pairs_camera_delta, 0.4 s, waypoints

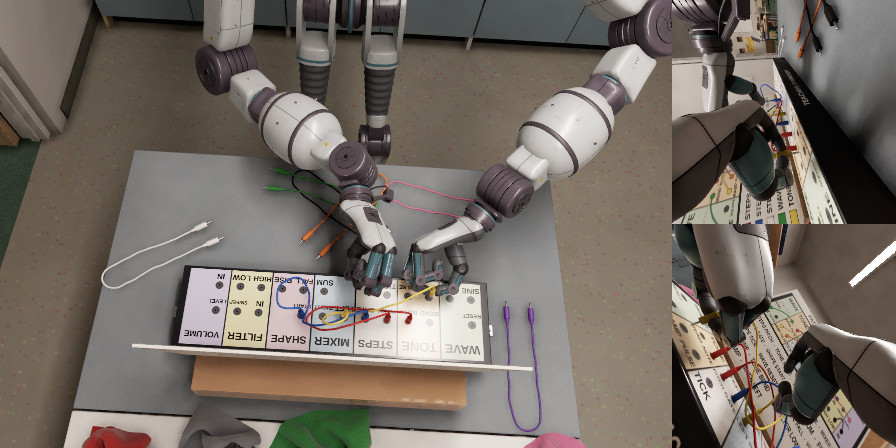R 46 128 1093, -27 96 10, 45 22 -86, 6, tips 24 39 134, 26 78 135, 9 54 93. L 188 143 1151, -10 99 7, 99 9 7, 0, tips 24 -42 133, 28 -69 135, 9 -56 79. Base. Camera 1194, 3 -43 -90

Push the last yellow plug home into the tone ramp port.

R: position x=+0 y=+0 z=+0 rotation rx=+0.5 ry=-0.3 rz=-0.2 grip=+1 thumb thumb_x=+0 thumb_y=-1 thumb_z=+0 index index_x=+0 index_y=+0 index_z=+0 middle middle_x=+0 middle_y=+0 middle_z=+0 | L: position x=+0 y=+5 z=+12 rotation rx=+0.3 ry=-0.2 rz=+0.2 thumb thumb_x=+1 thumb_y=-5 thumb_z=-1 index index_x=+1 index_y=+4 index_z=-2 middle middle_x=+0 middle_y=+0 middle_z=+0 | base forward=+0 left=+0 turn_left=+0.0
